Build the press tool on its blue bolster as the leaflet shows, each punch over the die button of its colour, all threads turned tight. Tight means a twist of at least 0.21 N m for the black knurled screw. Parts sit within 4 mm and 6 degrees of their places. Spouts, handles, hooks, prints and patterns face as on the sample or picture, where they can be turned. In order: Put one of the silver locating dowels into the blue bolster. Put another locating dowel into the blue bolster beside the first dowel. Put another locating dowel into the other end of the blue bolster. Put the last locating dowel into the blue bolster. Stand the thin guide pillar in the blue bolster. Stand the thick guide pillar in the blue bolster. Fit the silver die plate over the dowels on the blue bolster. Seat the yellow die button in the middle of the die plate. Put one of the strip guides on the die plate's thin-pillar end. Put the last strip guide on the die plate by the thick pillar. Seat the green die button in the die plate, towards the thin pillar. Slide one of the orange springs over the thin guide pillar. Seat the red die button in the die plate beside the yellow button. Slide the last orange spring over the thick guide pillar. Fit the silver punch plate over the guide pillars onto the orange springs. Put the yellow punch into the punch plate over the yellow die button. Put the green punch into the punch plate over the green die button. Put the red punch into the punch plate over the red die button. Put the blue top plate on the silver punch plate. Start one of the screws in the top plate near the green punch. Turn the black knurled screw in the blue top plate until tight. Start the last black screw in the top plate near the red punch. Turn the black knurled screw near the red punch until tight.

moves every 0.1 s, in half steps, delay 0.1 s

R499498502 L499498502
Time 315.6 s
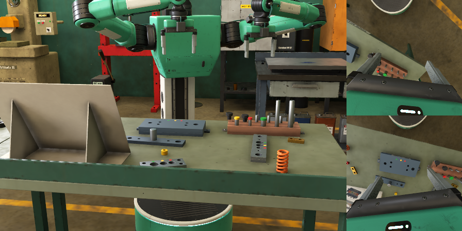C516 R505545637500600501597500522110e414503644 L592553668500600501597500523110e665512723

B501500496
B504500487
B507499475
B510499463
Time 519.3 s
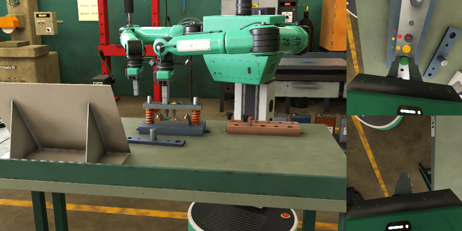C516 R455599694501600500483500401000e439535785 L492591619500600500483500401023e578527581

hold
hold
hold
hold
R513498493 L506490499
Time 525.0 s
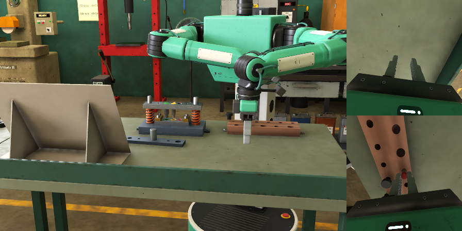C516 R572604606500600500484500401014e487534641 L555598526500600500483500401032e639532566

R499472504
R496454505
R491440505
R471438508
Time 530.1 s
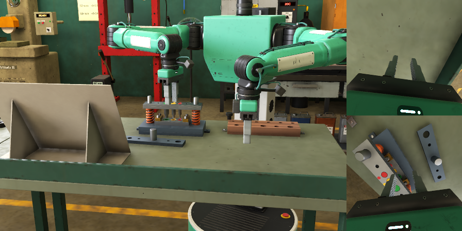C516 R496588604501600500443501418040e441528679 L555598526500600500483500401032e639532566

R448532431497572500500
R449538435497568500500
R458538447500556500500
R468534460500542500500
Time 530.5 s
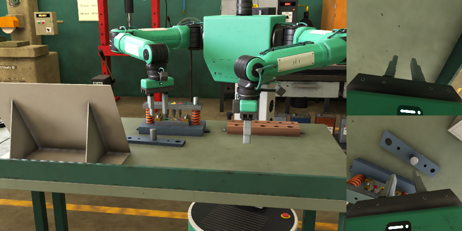C516 R484595588501600500409501458040e445532674 L555598526500600500483500401032e639532566

R483528476499526502500
R493522492499512502500
R498510499
R499502502497500500500
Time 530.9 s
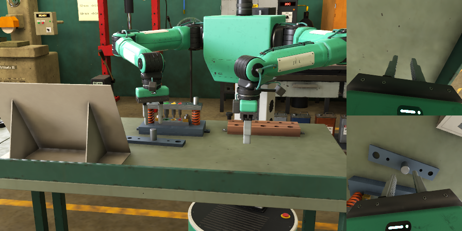C516 R481601584500600501403501474040e447536670 L555598526500600500483500401032e639532566

hold
hold
R498508499
R498520496
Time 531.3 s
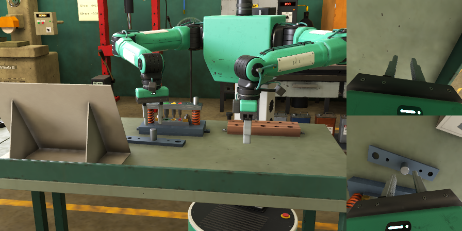C516 R481602583500600499403500474040e447536671 L555598526500600500483500401032e639532566

R500532497
R500538497500498500500
R500536500
R500526503
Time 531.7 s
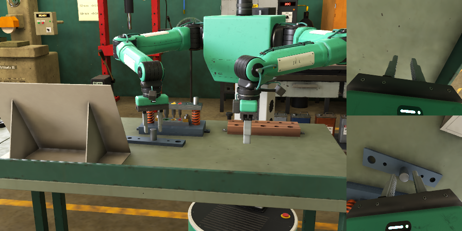C516 R480609582500600500404500473040e448540669 L555598526500600500483500401032e639532566

R500514503
hold
hold
R500496503500500500460
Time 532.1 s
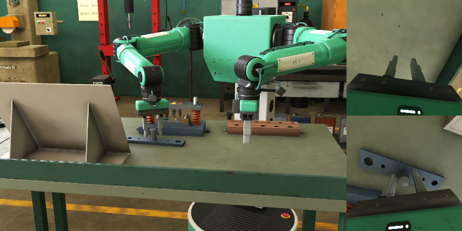C516 R480612582500600500404500473040e449542669 L555598526500600500483500401032e639532566

hold
hold
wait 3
R500486503
R501472506e499482502
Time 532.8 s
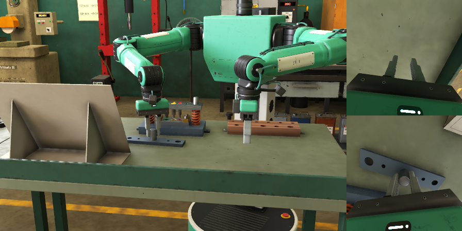C516 R480612582500600500404500473024e449542669 L555598526500600500483500401032e639532566

R504448514
R511428524
R519410540499496502500
R525406553
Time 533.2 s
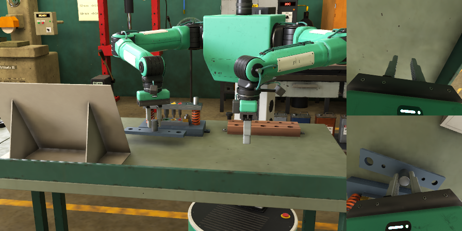C516 R482602586500600500404500473024e447537671 L555598526500600500483500401032e639531566

R528408558500496500500
R528412558500496500500
R528412558500496500500
R529414561498494499500
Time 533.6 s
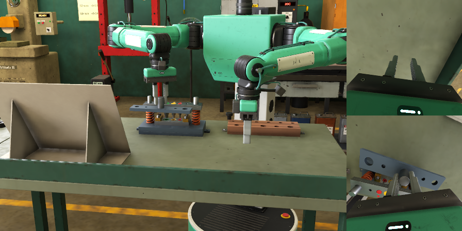C516 R488584598500600500405500470024e442527678 L555598526500600500483500401032e639531566

R532424566498494499500
R534438570500496500500e490472525
R531462565502496501500e491476524
R526480551500496500500
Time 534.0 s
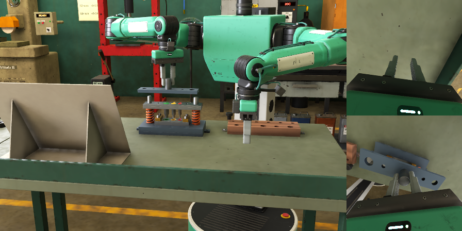C516 R495570612500600500406500466024e439520685 L555598526500600500483500401032e639532566

R517496531
R508506516
R502504507500498500500
hold
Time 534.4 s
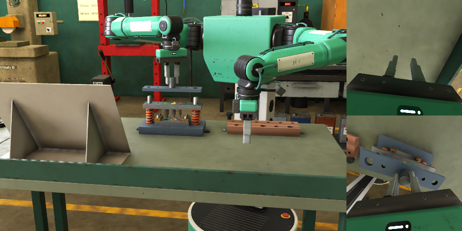C516 R498572617500600500406500465024e437519688 L555598526500600500483500401032e639532566

hold
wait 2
R500500503
R500510503500502500500
R502516504
